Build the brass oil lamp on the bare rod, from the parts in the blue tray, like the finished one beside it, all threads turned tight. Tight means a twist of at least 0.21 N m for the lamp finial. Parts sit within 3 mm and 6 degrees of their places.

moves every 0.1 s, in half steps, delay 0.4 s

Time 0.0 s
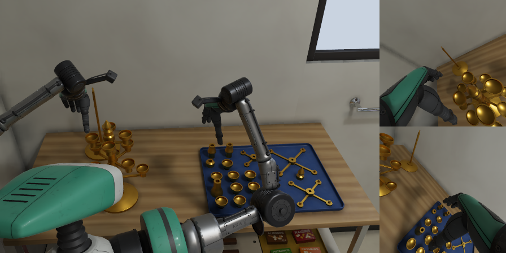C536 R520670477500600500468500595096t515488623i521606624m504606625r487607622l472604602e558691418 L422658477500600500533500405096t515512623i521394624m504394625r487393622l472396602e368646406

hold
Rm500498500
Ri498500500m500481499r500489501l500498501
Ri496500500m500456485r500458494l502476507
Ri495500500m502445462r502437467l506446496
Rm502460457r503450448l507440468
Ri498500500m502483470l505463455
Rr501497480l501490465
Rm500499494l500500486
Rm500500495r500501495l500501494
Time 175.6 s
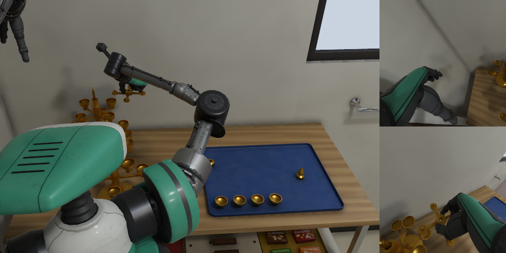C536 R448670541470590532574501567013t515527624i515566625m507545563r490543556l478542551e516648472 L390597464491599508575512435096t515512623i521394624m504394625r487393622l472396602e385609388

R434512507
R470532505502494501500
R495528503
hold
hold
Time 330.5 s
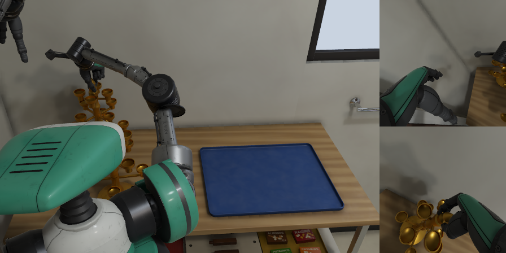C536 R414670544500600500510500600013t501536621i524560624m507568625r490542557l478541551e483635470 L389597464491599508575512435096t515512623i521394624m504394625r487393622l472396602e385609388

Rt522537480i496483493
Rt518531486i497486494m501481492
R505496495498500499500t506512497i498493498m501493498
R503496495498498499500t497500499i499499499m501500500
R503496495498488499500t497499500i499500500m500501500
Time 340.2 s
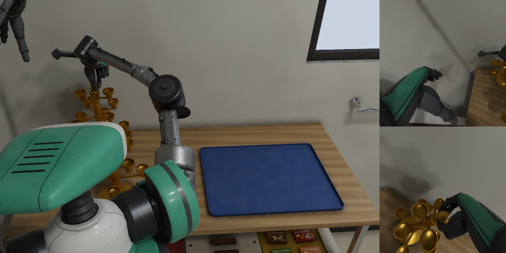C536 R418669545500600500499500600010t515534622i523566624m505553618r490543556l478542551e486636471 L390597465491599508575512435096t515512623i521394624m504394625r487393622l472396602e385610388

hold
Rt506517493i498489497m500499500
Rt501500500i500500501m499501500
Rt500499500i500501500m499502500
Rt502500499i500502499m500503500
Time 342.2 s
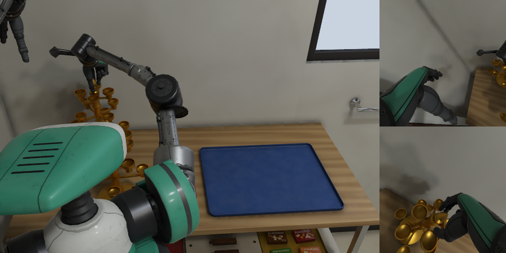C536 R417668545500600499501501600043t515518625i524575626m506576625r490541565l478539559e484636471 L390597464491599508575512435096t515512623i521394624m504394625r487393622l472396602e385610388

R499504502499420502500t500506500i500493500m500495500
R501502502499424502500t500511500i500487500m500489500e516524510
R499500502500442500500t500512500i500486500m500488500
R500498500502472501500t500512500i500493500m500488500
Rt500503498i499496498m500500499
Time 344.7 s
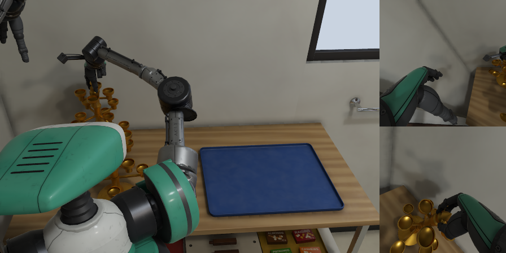C536 R416670545499600501469499595015t511532623i528561625m505564624r490542556l478542551e492639472 L389597464491599508575512435096t515512623i521394624m504394625r487393622l472396602e385610388

R499500498500514500500
Rt515534484m498483492
Rt515533484
Rt516533484
R500500500498502499500
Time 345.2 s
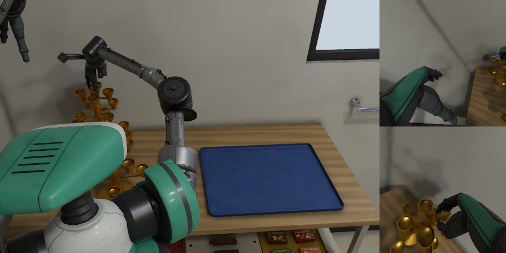C536 R416670545499600500472500596016t512532623i530561625m507564624r490543556l478542551e492638472 L390597464491599508575512435096t515512623i521394624m504394625r487393622l472396602e385610388

Rt514535482i491477489
hold
R501500498
Rt512536481i491476488m500483492
hold
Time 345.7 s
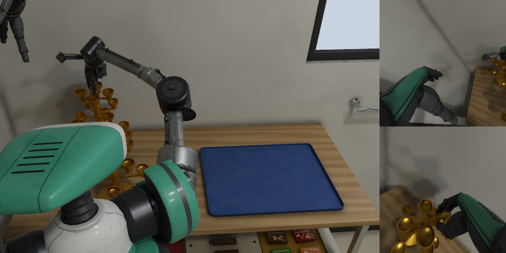C536 R416670545499600500474500597016t516531624i529561625m505563624r490543556l478542551e491638472 L390597464491599508575512435096t515512623i521394624m504394625r487393622l472396602e385610388

Rt511537481i490474488
Rt505520493i491485495m500492497
Rt499500500i499500500m500501500
Rt499499500i501500500m500501500
Rt500499500i501501500m500502500
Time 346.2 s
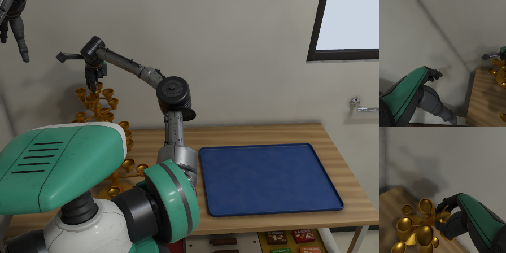C536 R417670545499600500475500597015t519531624i531560625m505562624r490543556l478542551e491638472 L390597464491599508575512435096t515512623i521394624m504394625r487393622l472396602e385610388

Rt501498500m500502500
Rt501498500i500502499m500502500
Rt500492500i499509499m501509500r500500503l501498502
Rt498490500i497514499m501513500r500499504l501497503
Ri496510500m501509500r500497504l500498505
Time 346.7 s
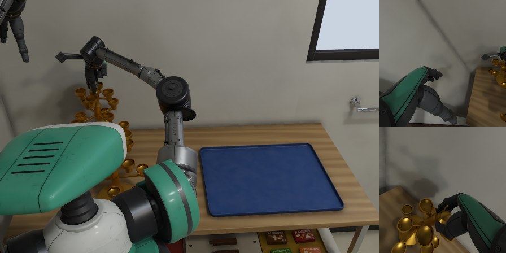C536 R416670545499600500475500597020t517529624i530564626m505565624r490543556l478542551e491638472 L390597464491599508575512435096t515512623i521394624m504394625r487393622l472396602e385610388

Rt498496500i496503500m501503500r500498505l500499504
Rm501498501r500500504
Rr500500504l501500502
Ri499499500l501500502
R500498500r500500502
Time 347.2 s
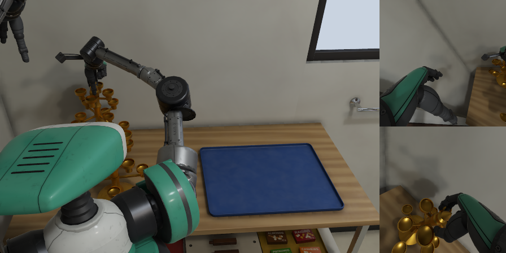C536 R416670545499600500475500597043t516519624i526577625m506578625r490540560l478539555e491638472 L390597464491599508575512435096t515512623i521394624m504394625r487393622l472396602e385610388

R500496500l500500502
hold
R501494498
R500494500
R500494500
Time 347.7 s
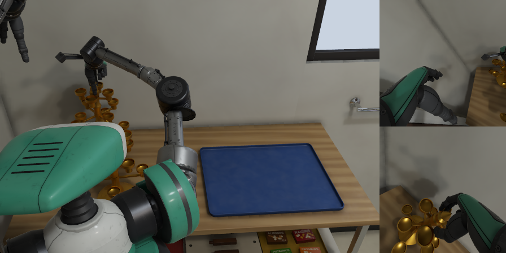C536 R416670545499600500475500597042t515518624i524575625m507575625r490540565l479539558e491638472 L390597464491599508575512435096t515512623i521394624m504394625r487393622l472396602e385610388

hold
hold
R501480498e495488495
R503458495e492478490
R509434480
R517424465t500497501i500504501m500503500
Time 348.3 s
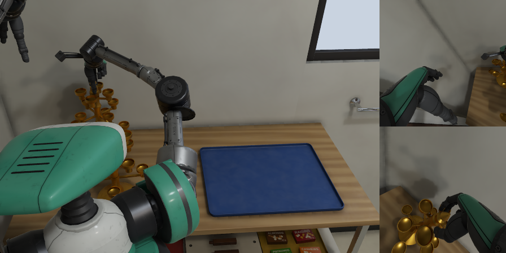C536 R416669545499600500475500597042t515518624i524575625m507575625r490540566l479539560e490638472 L390597464491599508575512435096t515512623i521394624m504394625r487393622l472396602e385610388

R526422447t500491501i500509501m500509500
R536432433t500492500i500508500
R540442426
R539450430501500498500e554478477
R532462442t500499500e540482480
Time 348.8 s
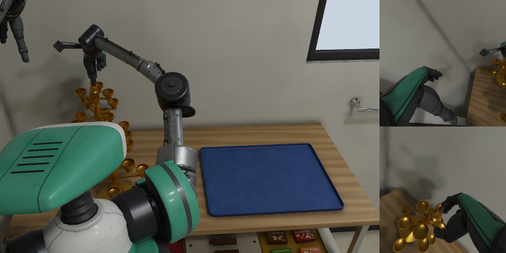C536 R418657541499600500475500597043t515518624i524576625m507576626r490540566l479539560e491633469 L389597464491599508575512435096t515512623i521394624m504394625r487393622l472396602e385609388

R521474458e527488484
R509488480
R503494495
hold
hold
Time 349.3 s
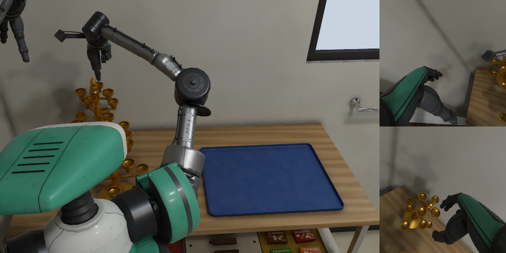C536 R427643524499600501475499597059t515510624i524584625m507584625r490540566l479539560e504627464 L390597464491599508575512435096t515512623i521394624m504394625r487393622l472396602e385609388

hold
hold
hold
hold
hold
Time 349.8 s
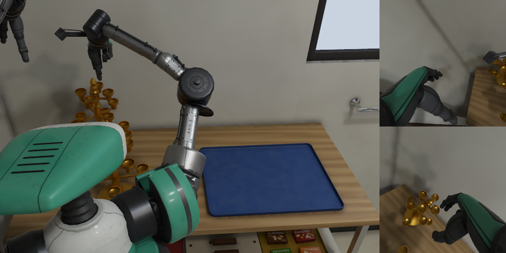C536 R428641522500600501475499597060t515509624i524584625m507584625r490540566l479539560e505626463 L390597464491599508575512435096t515512623i521394624m504394625r487393622l472396602e385610388

hold
hold
hold
hold
hold
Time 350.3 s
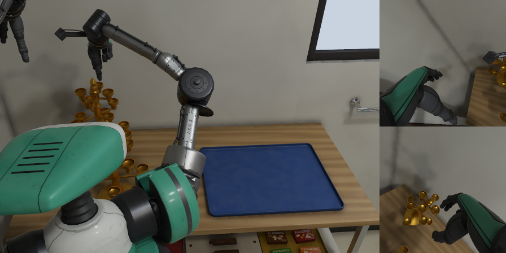C536 R428641522500600500475500597060t515509624i524584625m507584625r490540566l479539560e505626463 L390597464491599508575512435096t515512623i521394624m504394625r487393622l472396602e385610388

done
